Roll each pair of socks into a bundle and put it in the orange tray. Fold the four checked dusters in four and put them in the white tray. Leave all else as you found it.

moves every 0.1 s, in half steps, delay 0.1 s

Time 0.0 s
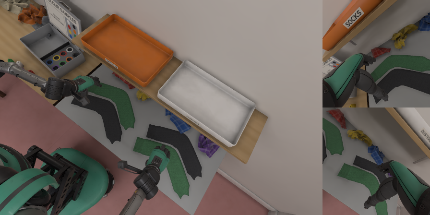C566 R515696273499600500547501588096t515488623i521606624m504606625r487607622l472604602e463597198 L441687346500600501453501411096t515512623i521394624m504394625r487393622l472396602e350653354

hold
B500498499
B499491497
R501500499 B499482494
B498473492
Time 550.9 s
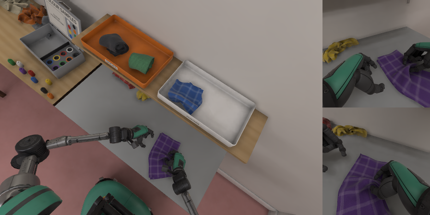C566 R538741281460588525553501585010t516530623i516565625m507544572r490541564l478540558e572685169 L511730300540587470439500421035t515487625i515419626m506457574r490460566l479461559e392692281

L530506452495484496500
Rl501499501 L530514455497484495500
L527520459498484497500
L522524468499488498500
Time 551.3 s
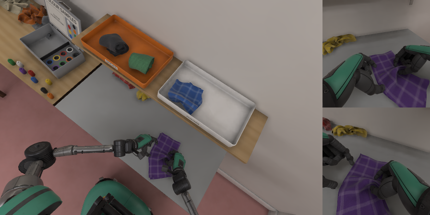C566 R538741281460588525553501585010t516529623i516566625m507543572r490541564l479539558e572685169 L517732291545584472448499415038t515490625i515416626m506456574r490460566l478461560e397700276

L515526480499490498500
L508518490
hold
hold
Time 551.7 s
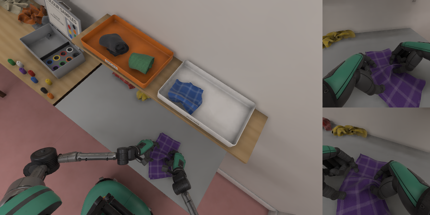C566 R538741281460588525553501585010t516529623i516566625m507543572r490541564l479539559e572685169 L520737286548584474455499411039t515490625i515416626m506456574r490460566l478461560e400705271

hold
L500502500
L500506500
L500510500
L500512500
L500512500
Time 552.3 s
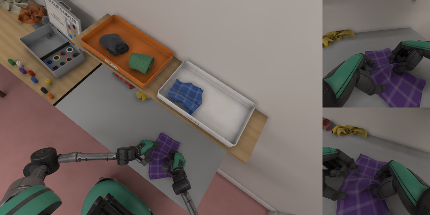C566 R538741281460588525553501585010t516529623i516566625m507544572r490541564l479539559e572685169 L520737286548584474454499411039t515490625i515416626m506456574r490460566l478461560e400706271

L501510502
L501510502
L500510500
L498508501
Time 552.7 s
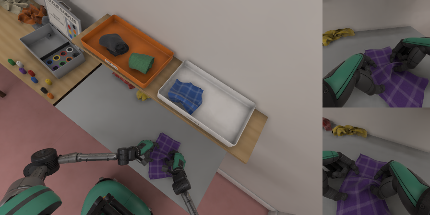C566 R538741281460588525553501585010t516529623i516566625m507544572r490541564l479539559e572685169 L520740286548584474454499411039t515490625i515416626m506456574r490460566l478461560e400706270

R500500500500500500500 L500500500
hold
Lt499501500
Li499500499
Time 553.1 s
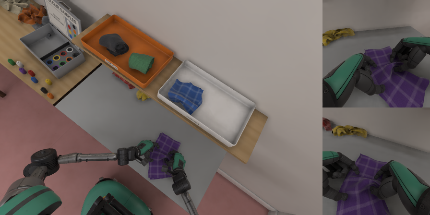C566 R538740281460588525553501585012t515528624i516566625m507544572r490541564l479539559e572685169 L520740286548584474454499411039t516490625i515416626m506456574r490460566l478461560e400706270

hold
hold
Lt499500499
L498502501
L498504501
L500506500i500500501
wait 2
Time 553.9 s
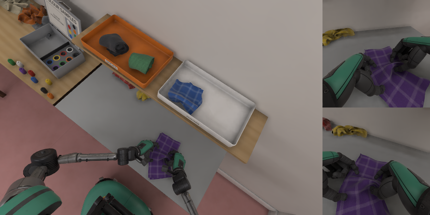C566 R538740281460588525553501585012t515528624i516566625m507544572r490541564l479539559e572685169 L520740286549584475454500411040t515491624i515416625m506456574r490460566l478461560e400706270

L500506500
Lt499499501
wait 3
R501504502 L500506500501500502500t499499500
R501506502 L500508500504500502500t500497500i500503500m500500499r500500499l500500499
R500508500 L500508500503500500500t500492499i500508499m500500497r500500497l500500498
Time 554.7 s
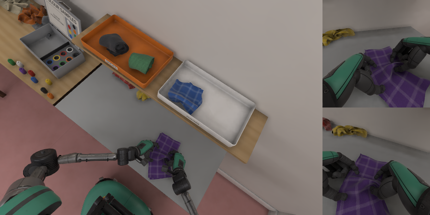C566 R538740281460588525553500585012t515528624i515566625m507544572r490541564l479539559e572685169 L520740286549584475454500411040t515491625i515416626m506456574r490460566l478461560e400706270

R500510500 Lt500487499i501513499l501500497
L500508500m500500497r500500497
Lm500500497r500500497l501499497
Lt498496500m500500497r500500497
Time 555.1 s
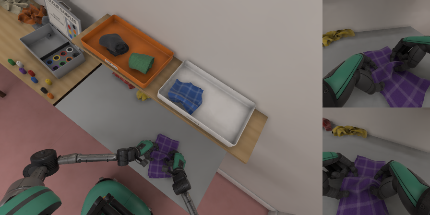C566 R538740281460588525553500585012t516528624i516566625m507544572r490541564l479539559e572685169 L520740286549584476454501411025t518481624i516426625m507456571r490460563l479461557e400707270

Li499502500m500500497r500500497l500500498
Lt497499500r500499498l500500499
Lm499500500r500499500
Rt500502500i500498500 Lt498496500i500504500m500500502r500500502l500500501
Rt500511498i501490498m500500499r500500499l500501499 Lt499487498i501513498m500500501
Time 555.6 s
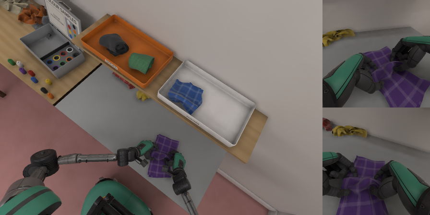C566 R538740281460588525553500585012t516528624i516566625m507544572r490541564l479539559e572685169 L520740286549584476454501411022t518479624i516428625m506456568r490459560l479460554e400707270

Rt501521494i502481494m500500497r500500497l500500498 Lt499477494i502523494m500500499r499499499l500499500
Rt502526491i504477491l501500497 L500508500t500474492i503525491m500500497r500499497l500499498
Rt501520492i503482492m500500497r500500497l501500498 Lt500480493i503519493m500500497
Rm500500497r500500497l501501498 L500506500t500484494m500500497r500499497l500499498
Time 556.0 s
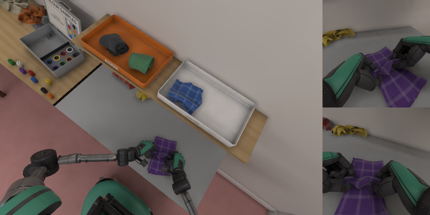C566 R538741281460588525553501585000t518539621i517555622m507544570r490541562l479539557e572685169 L520741286549584476454501411000t518462621i517444622m506456567r490458560l478459554e400707270

R500506500m500500497l500500498 Lt500484494i502515494m500500497l500499498
R500508500t501519492i503482492m500500497r500500497l500500498 Lt500483494i501517493m500499498r499499498
Rm500500497l500500498 L501508502l500500499
R501510502i502481492m500500497r500501498l500501498 Lt499482493i498518492m500499499r500499499
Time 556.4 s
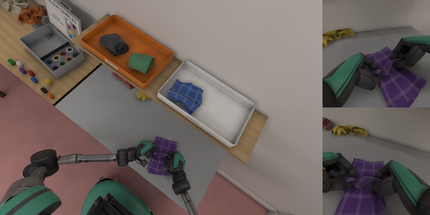C566 R538741281460588525553500585000t518540621i518555623m507544566r490541559l479539554e572685169 L520741286549584476454501411000t519461621i522445623m506456564r490458557l478458552e400707269

Rm500501498 L500508500i494516492
Rt500520492r499501499l500501499 Li494517491
R503510498i502480490m500501499r499501499l500501499 Lt500481492i497520490
Rt502521491 Li495519491
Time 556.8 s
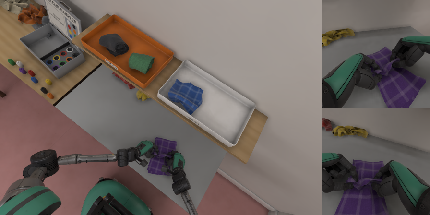C566 R537741282460588525553500585000t516540622i517555623m507544563r490541557l479541552e572685169 L520741286549584476454501411000t519460622i525445623m506455563r490457556l478458551e400707269

Ri503479490r500501499l500501499
Rr500501499 Lt501481492i500522490
hold
Rt502521491 L497514502t504480492
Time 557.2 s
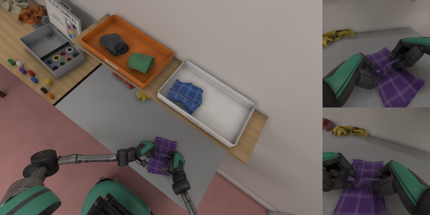C566 R538741281460588525553500585000t516540622i518555623m507545563r490542556l478542551e572685169 L521740286550584476454502411000t514459621i517445624m506455563r490457556l478458551e400707269

L498512501t503479491i503522489
L500510500i503523489
hold
R503510500i502478490
L498510501t504478491
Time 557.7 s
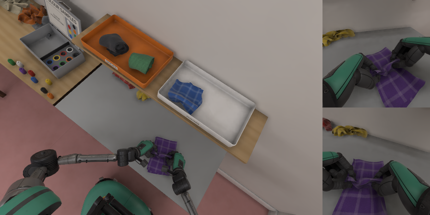C566 R538741281460588525553500585000t516540622i518555624m507545563r490543556l478542551e572685169 L520740286549584476454502411000t514460622i517445624m506455563r490457556l478458551e400707269

Rt502522490
R502510499
Ri502478489 Lt504478490i504524488
hold
R502508499t502523490 L498508501
R500496497i502478489 L500496503501500502500
R500480497499498498500 L500482503502502503500
R500462497502496499500 L501464502504504502500
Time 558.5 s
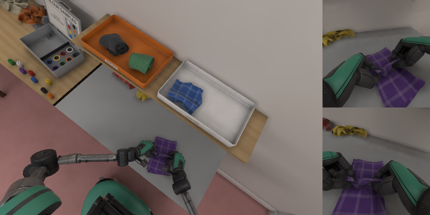C566 R538741281460588525553501585000t516540623i518555624m507545563r490543556l478542551e572685169 L520740286549584476454501411000t514459622i517445624m506455563r490457556l478458551e400707270

R499450496503496498500t501515494i501484494 L501452502506506501500t503486495i503517493l500500499
R498448494505498497500t501508497i500491497 L501448502507508500500t502492498i501510497r500500499
R499448496508498494500t501509497 L502448503507510500500
R501448494507498493500i502491497 L502450503510510500500i499511496l501500500
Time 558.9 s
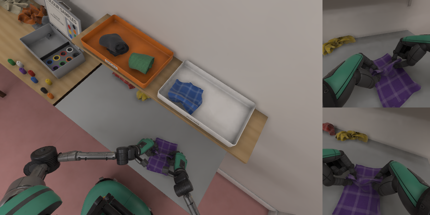C566 R538731280461589526551498586000t515540623i516555624m507545563r490543556l478542551e574682167 L520731287547585478451505413000t516460623i519445625m506455563r490457556l478458551e401704273

R498450494507498493500 L504450502512510499500t502490497i501512496
R497450492509500492500e509480489 L504450502512512499500
R499450491509500492500 L504448502512512499500
R498448494508498494500 L503448500512512499500i502512495e502478523
